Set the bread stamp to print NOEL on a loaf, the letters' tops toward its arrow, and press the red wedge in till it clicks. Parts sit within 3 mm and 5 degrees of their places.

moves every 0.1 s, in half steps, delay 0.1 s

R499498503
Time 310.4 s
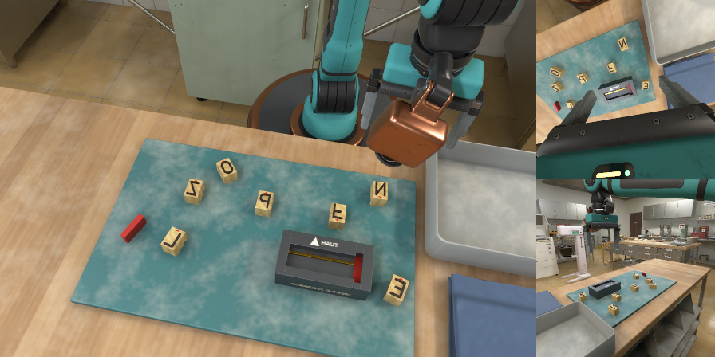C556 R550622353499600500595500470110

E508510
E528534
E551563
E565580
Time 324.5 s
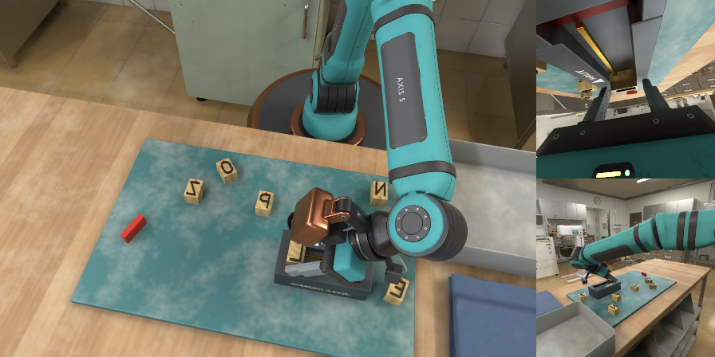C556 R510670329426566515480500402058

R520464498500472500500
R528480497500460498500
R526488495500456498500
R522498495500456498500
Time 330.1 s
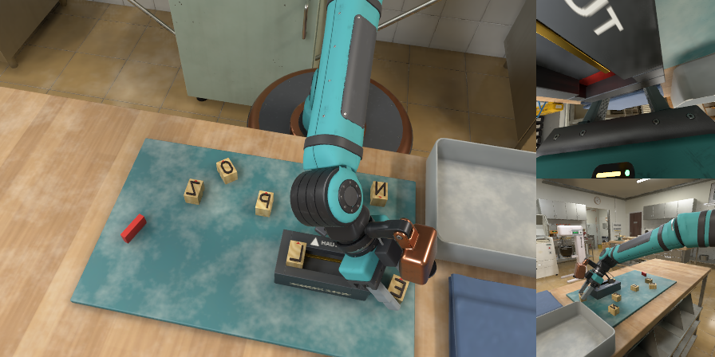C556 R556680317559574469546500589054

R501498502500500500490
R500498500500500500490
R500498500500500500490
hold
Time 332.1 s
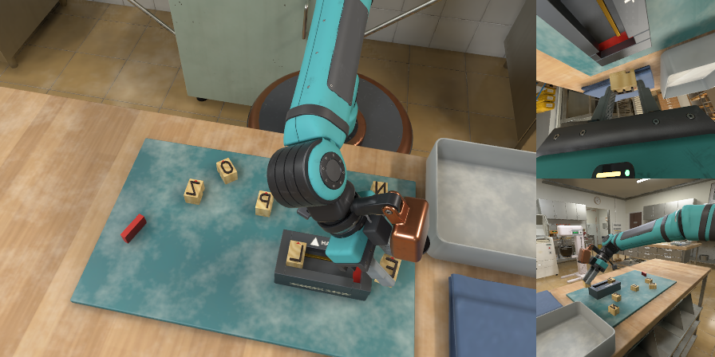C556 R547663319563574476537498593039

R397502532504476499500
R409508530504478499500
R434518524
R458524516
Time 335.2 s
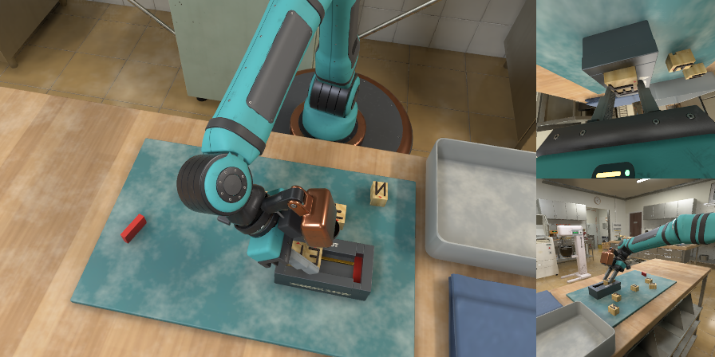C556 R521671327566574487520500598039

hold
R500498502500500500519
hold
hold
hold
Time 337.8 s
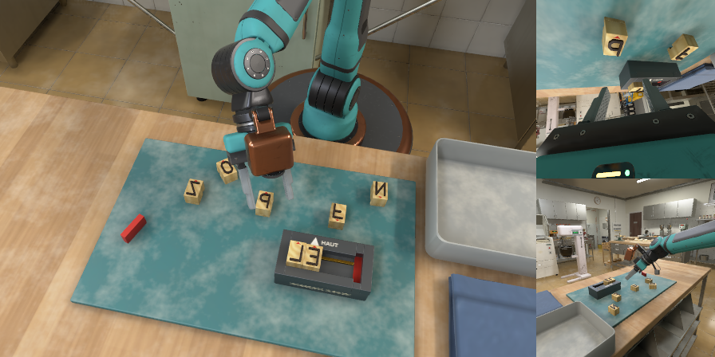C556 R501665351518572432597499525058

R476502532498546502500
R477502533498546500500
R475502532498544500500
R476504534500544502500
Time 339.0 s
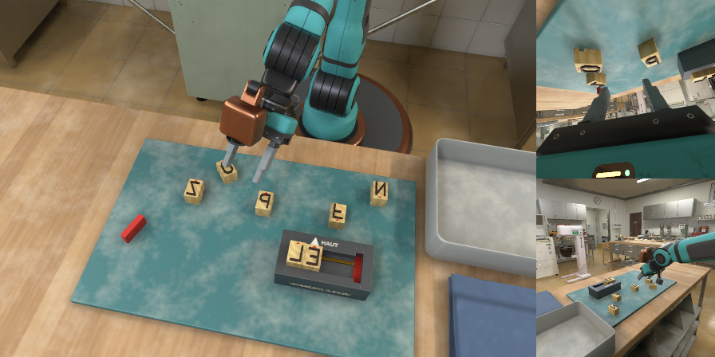C556 R487668368459569441582499443058

R474504532501546502500
R475506532500544503500
R476508533499542501500
R478508531499538502500
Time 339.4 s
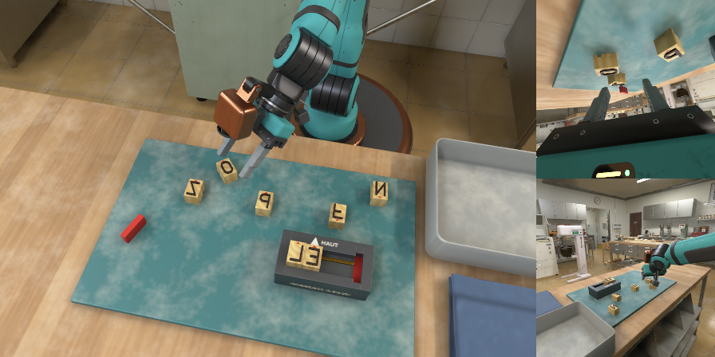C556 R482669374444569454563500422058

R478514529502528501500
R482520524502518501500
R487518518
hold
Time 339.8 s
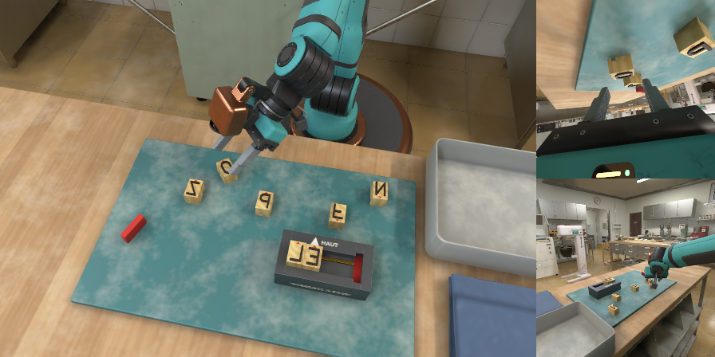C556 R478673379437569464549500413058

hold
hold
R503512499
R501524498
R500532496
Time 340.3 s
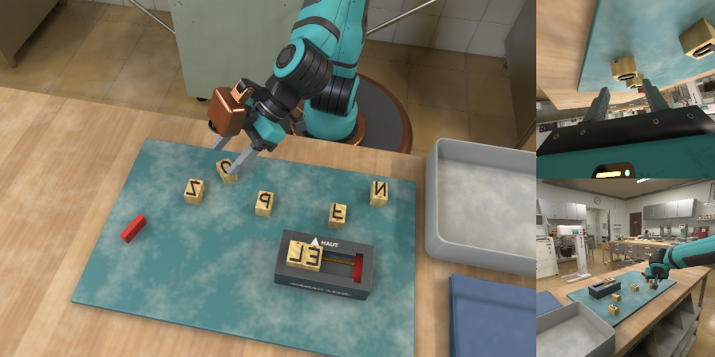C556 R478674379436569465548500413058

R500528496
R501516498
hold
hold
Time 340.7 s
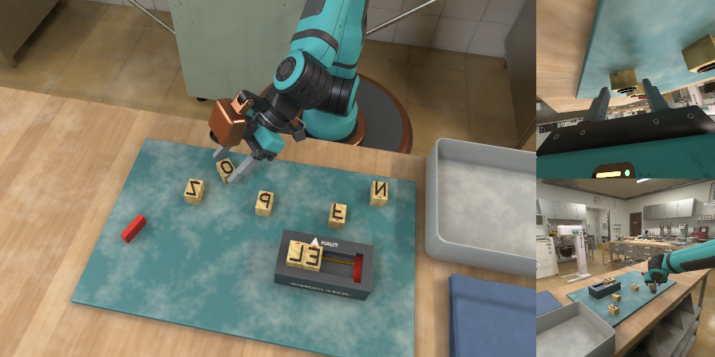C556 R478680378436569465548500413058

R502498501500500500460
R500498500500500500460
R500498500500500500460
R501498503500500500461
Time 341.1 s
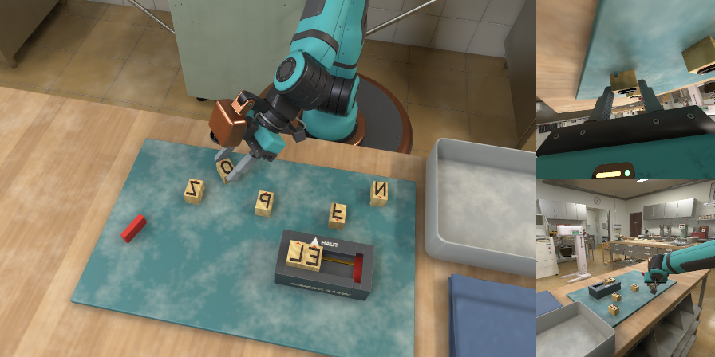C556 R478680378436569465548500413039

R501498503
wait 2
R500472500
R504446497500502500500
R523426479500512500500
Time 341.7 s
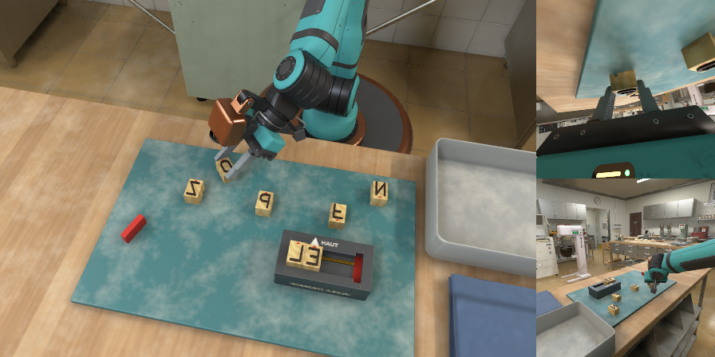C556 R478677378436569465548500413039

R546426454502522501500
R567440429502528501500
R576454419502532501500
R581466415502534501500
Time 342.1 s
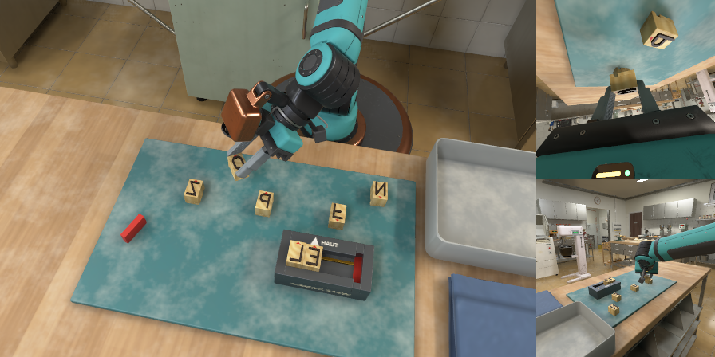C556 R487665369432569474536501407039

R583470411504534501500
R583472410504534501500
R583474411504534501500
R583474411502534500500
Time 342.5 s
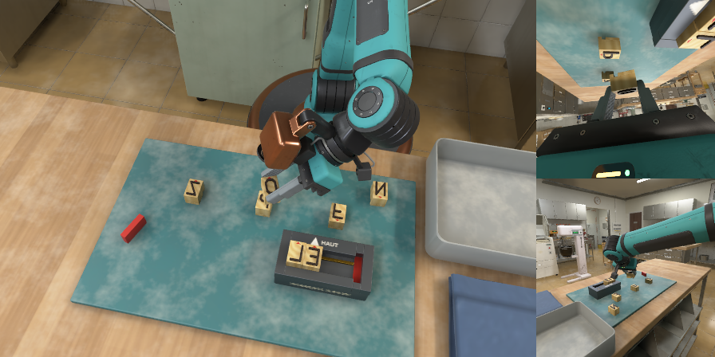C556 R502659352428569491515503401039

R584474412502534500500
R584476412502534500500
R582484413504534500500
R567514427504530500500
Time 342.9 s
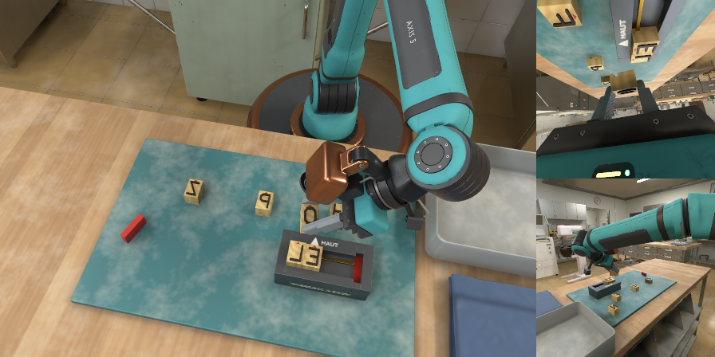C556 R517655336428569507494504400039

R549546445502524500500
R528560470
R512552488
R500530502
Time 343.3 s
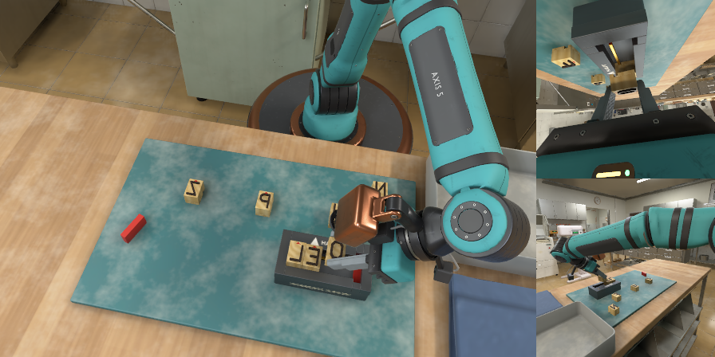C556 R526663326429568518481505402039

R498512502500500500500
R498502502
hold
hold
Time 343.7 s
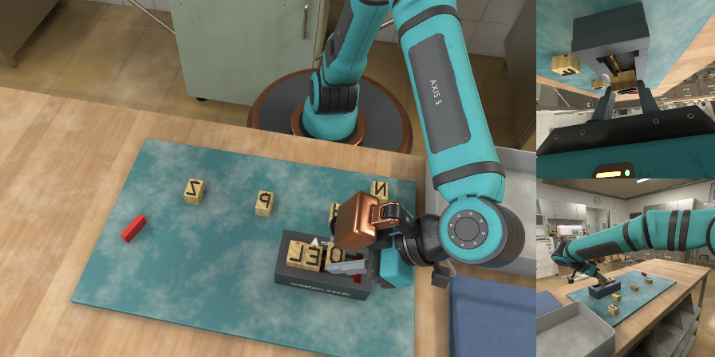C556 R526666326429568518480505402039

hold
hold
R498496502
R496496503
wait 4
R496502503
R495506503
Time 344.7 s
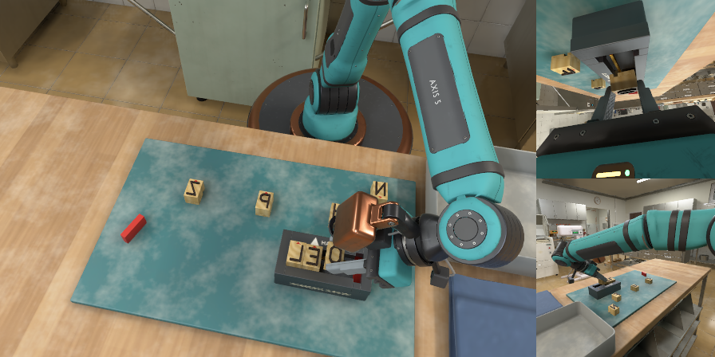C556 R526666326429568518480505402039

R493508504
R493508504
R494504501
R498502498
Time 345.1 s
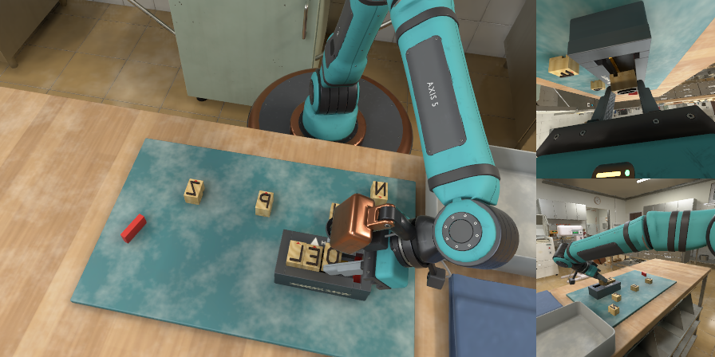C556 R525668326429568518480505402039

R498502498496502501500
R498506502494502501500
R499508504492500502500
R499510504492498502500
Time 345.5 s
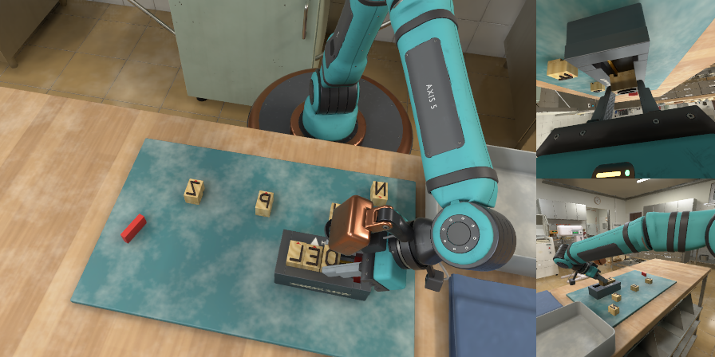C556 R525669326429568517480504402039

R497508505
R495508505
R495506503
hold
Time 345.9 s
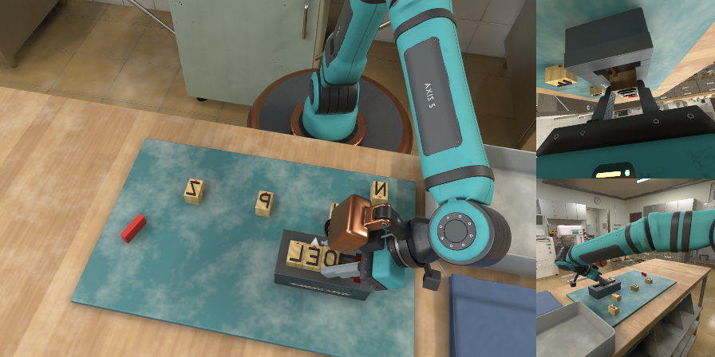C556 R525671326428568515480500402039

hold
R498498502500500500500
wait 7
R498498502500500500519
hold
hold
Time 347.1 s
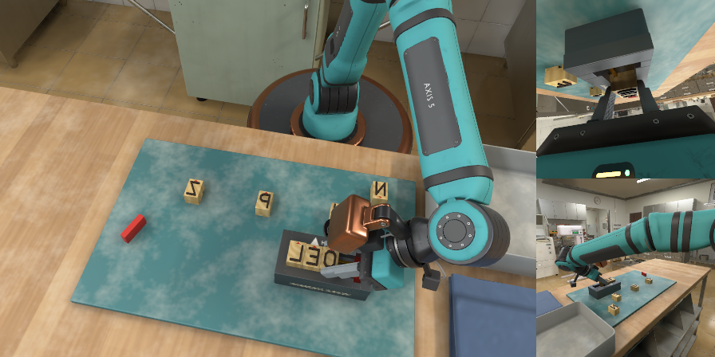C556 R525671326428568514481500402039

hold
R498496502
R498480502
R499458504
R502452512500490498500
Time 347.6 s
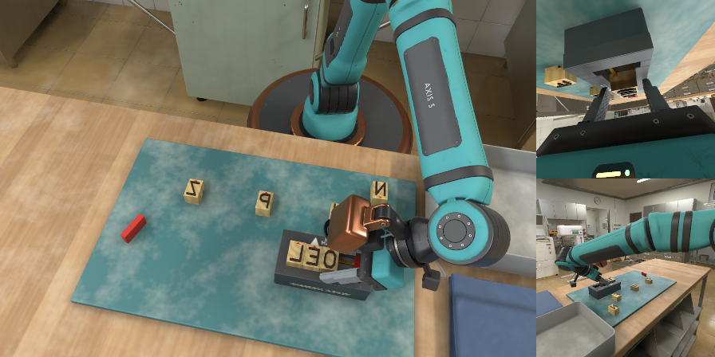C556 R524670326428568514481500402058

R510462520500474498500
R517478525500462500500
R517488524498456500500
R515496521498456500500
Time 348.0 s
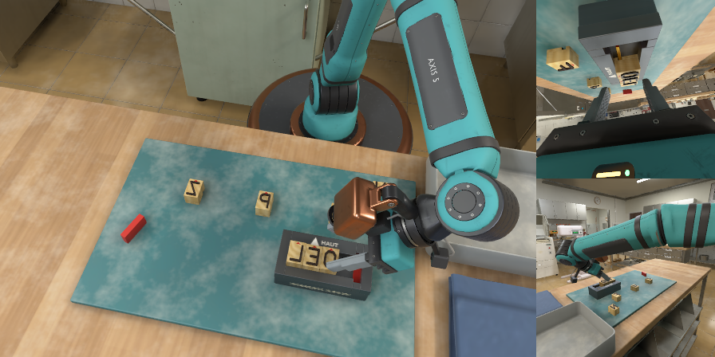C556 R526664329427569505494500400058

R514498520500456500500
R512498521500456500500
R513498520500454500500
R514498522498454498500
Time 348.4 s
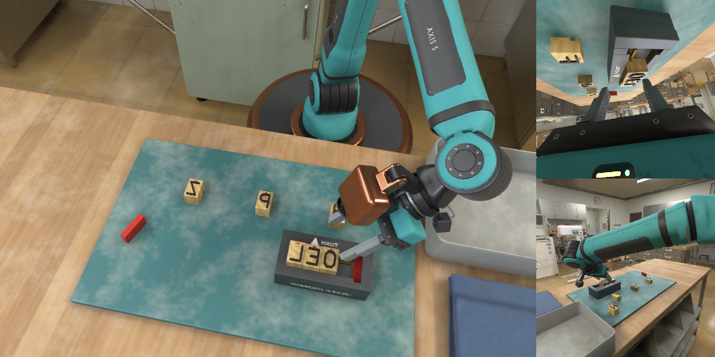C556 R529663332429568484522501402058

R514498521499454498500
R514500520498456499500
R512500521498456499500
R513500521498456499500
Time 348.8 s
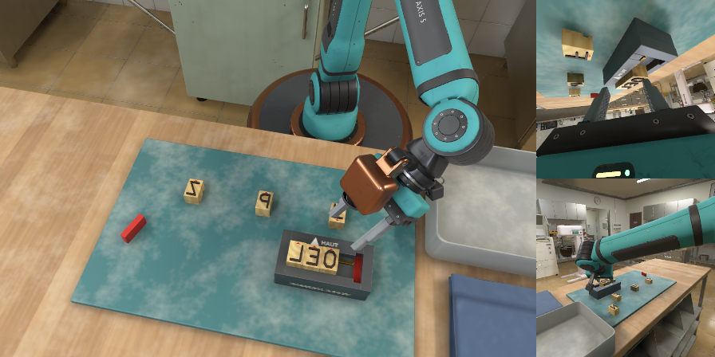C556 R532664336436568464549500413058

R513500521498454499500
R514500521498454499500
R514502521500456500500
R514502520500456500500
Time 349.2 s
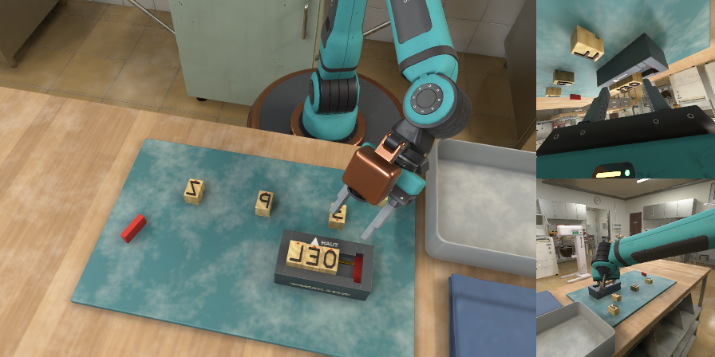C556 R534664339449568447572500431058

R514502520500456500500
R514500520499454498500
R514500519499454498500
R515500520499456498500
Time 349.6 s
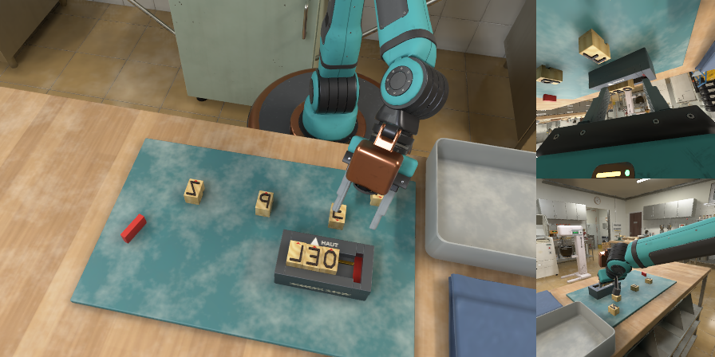C556 R537665343466568435589501454058

R515502520499456498500
R515502520499456498500
R514502521500454500500
R514500520500454500500
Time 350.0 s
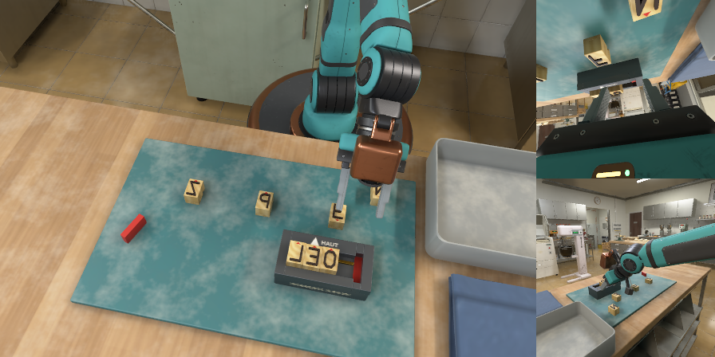C556 R540666346486568428598500481058

R514500520500454500500
R515502519500454498500
R517500519500454498500
R518498518498454500500
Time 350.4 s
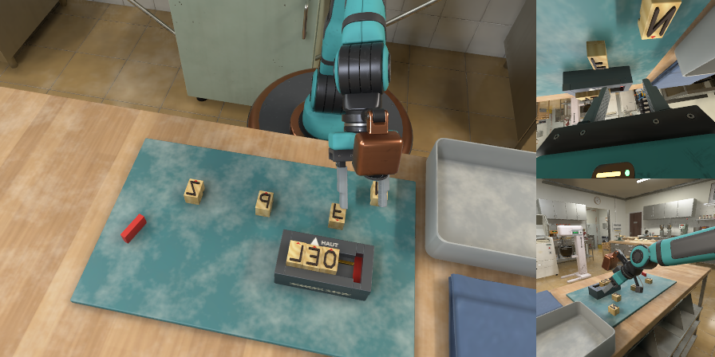C556 R542667350507569428599500510058

R517498519498454500500
R515500520500454500500
R515502520500454500500
R516502520500456500500
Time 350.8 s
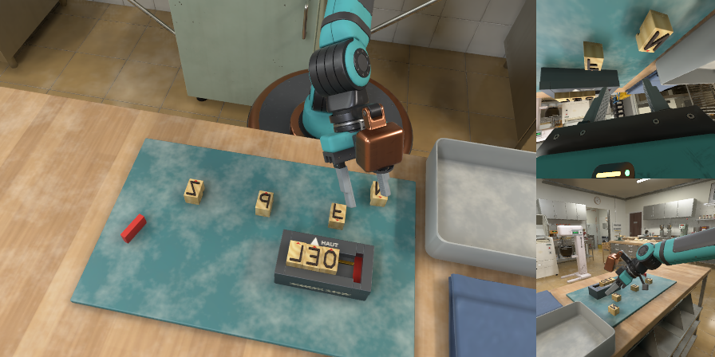C556 R545667353528568432592500538058

R515502519500456500500
R516502519500454500500
R513502519501454498500
R513502519501454498500
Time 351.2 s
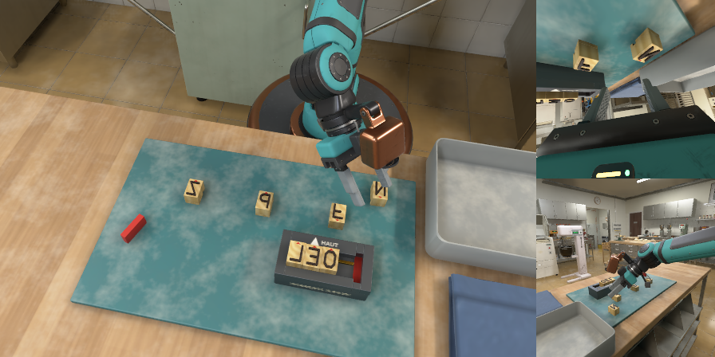C556 R548668356546568443578501563058

R515502519500456500500
R516504521500456500500
R516504520500454500500
R514504520502454499500
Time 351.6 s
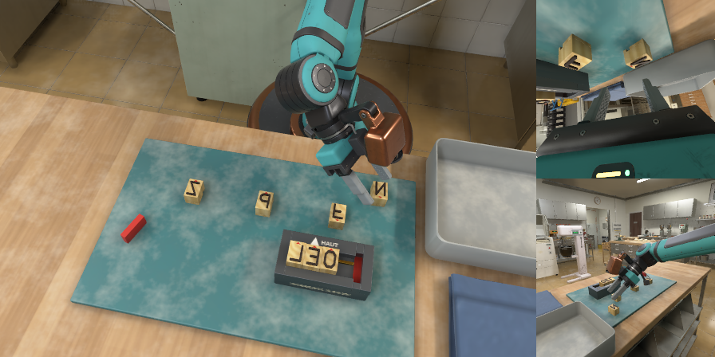C556 R551668360560568458557501582058

R514506520503454501500
R514506520503458501500
R516508519500460500500
R517512520500468500500
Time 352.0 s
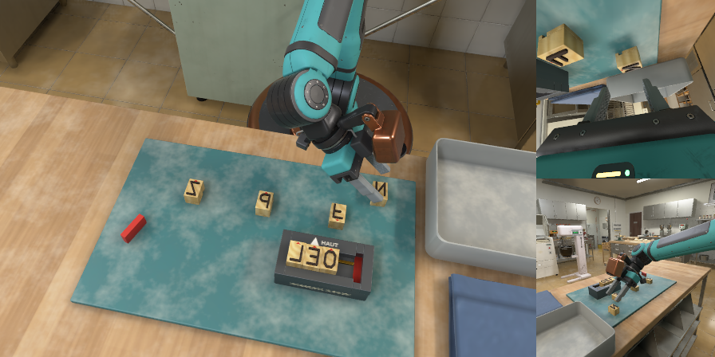C556 R553670363569569477531500595058

R516518521500480500500
R511518516502490500500
hold
R501502504
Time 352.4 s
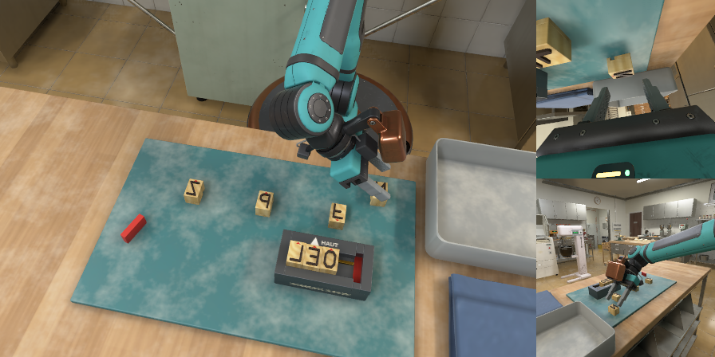C556 R556673366572568488516501599058

hold
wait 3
R502498502
hold
R502498502
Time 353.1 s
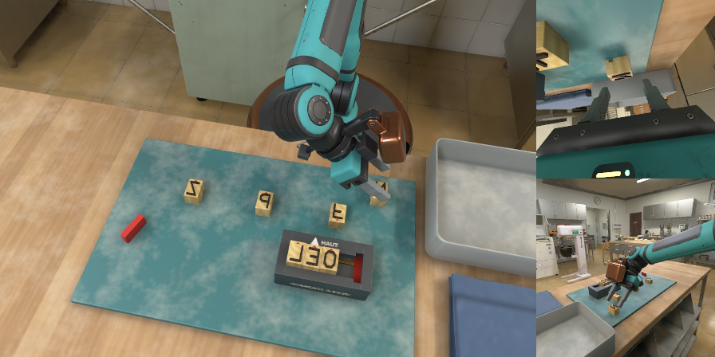C556 R556673366572568489515500599058

hold
hold
R500512500
R500524498
R499532496
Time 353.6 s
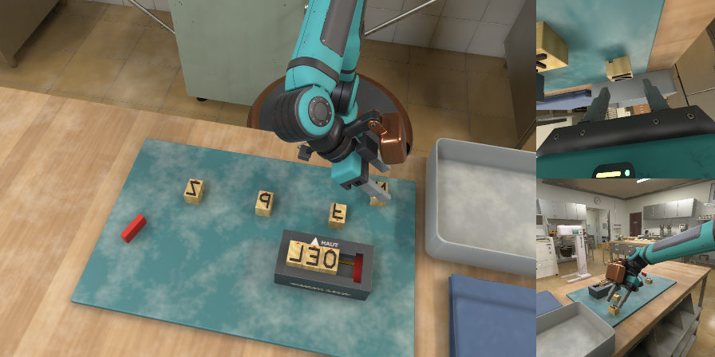C556 R556675366572568489515500599058

R500528498
R500518500
hold
hold
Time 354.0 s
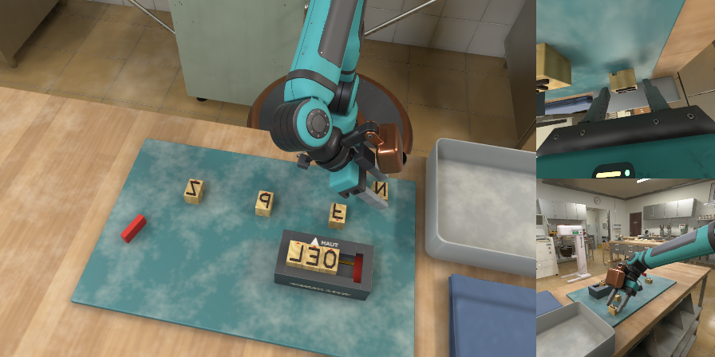C556 R556680366572568489515500599058

R500498502500500500460
R500498502500500500460
R500498502500500500460
R500498502500500500461
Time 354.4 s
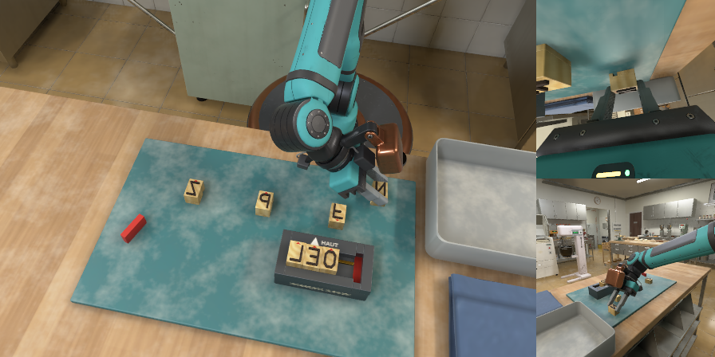C556 R556680366572568489515500599039

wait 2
R500472500
R498450500500502500500
R495442495498516502500
R493454491498530500500
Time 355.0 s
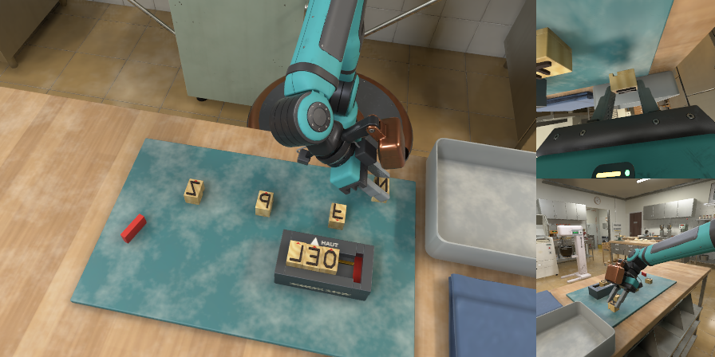C556 R556674365572568488516500599039

R492468487498542500500
R492478485500544500500
R491484484498546501500
R491488484498546501500
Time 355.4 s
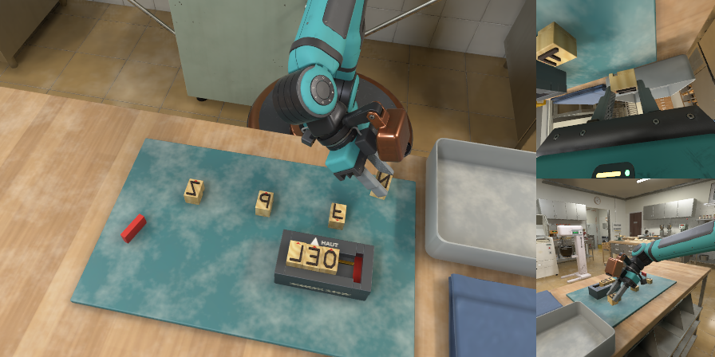C556 R555669363567569471541500591039

R490490485498546501500
R491490484498546501500
R489492483498544501500
R489492483498544501500
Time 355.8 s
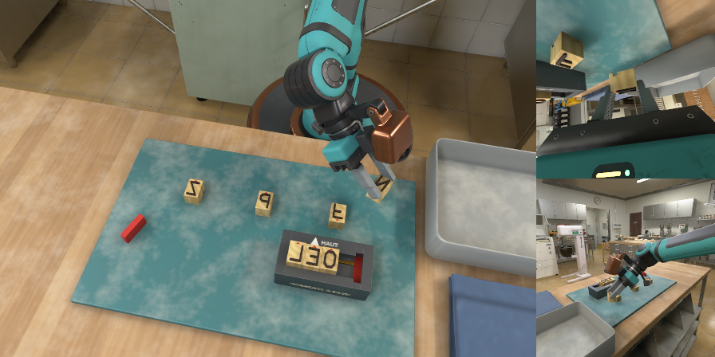C556 R553667359555569452565500576039

R489492483499546501500
R491492483499546501500
R490492484499546502500
R490494483499546502500
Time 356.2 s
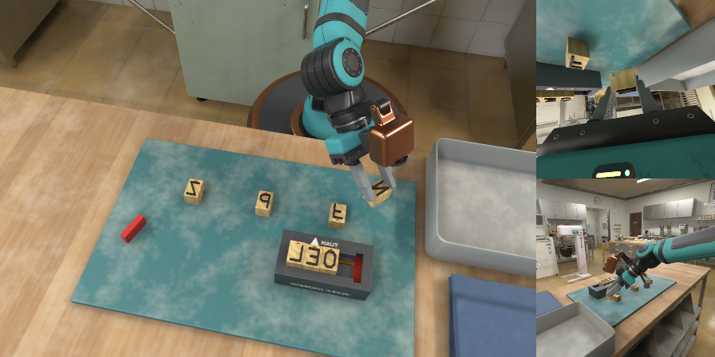C556 R551666356539569438584501554039

R490496482499546502500
R490496484499544502500
R489496485499544502500
R490496484499544502500
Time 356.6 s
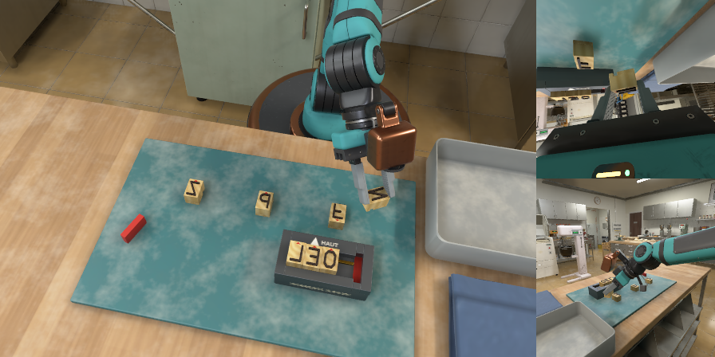C556 R548666352519569430596501528039

R490496483500546502500
R489496482500546502500
R490494483500546502500
R488494482500546500500
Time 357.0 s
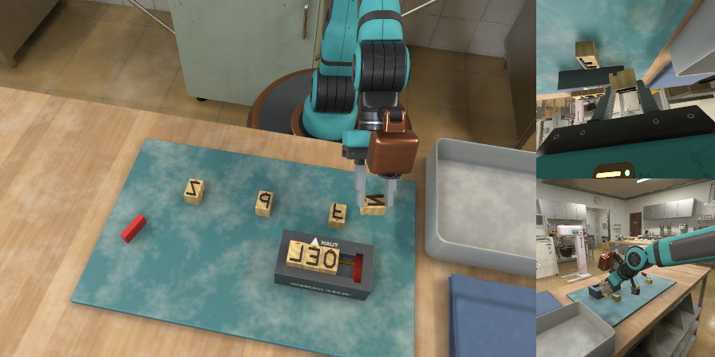C556 R546665349498569427600502499039

R489494482500546500500
R488494481498546502500
R488494482498546502500
R489494482499544502500
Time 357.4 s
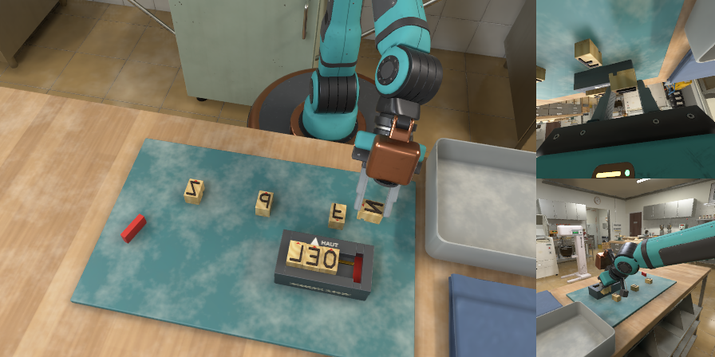C556 R545665345477569431595503470039

R488496483500544500500
R488496483501546502500
R489496483501546502500
R490494483501546502500
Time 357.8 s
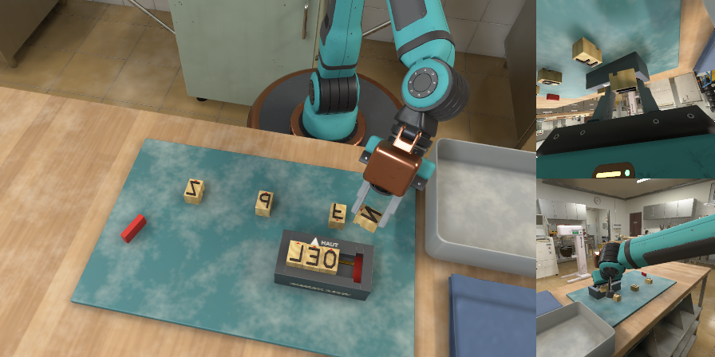C556 R542664341458569441583503444039

R488494484500544500500
R489496483501544502500
R489496483501544501500
R489496482501546501500
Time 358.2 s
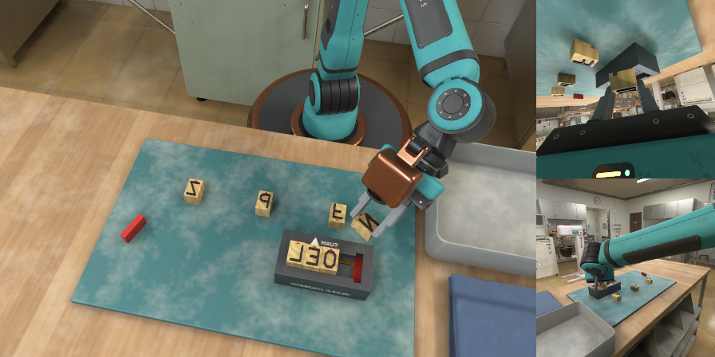C556 R540664338442569455564503423039

R488496483502546501500
R488496482502546501500
R489496483502544501500
R488496483502544501500
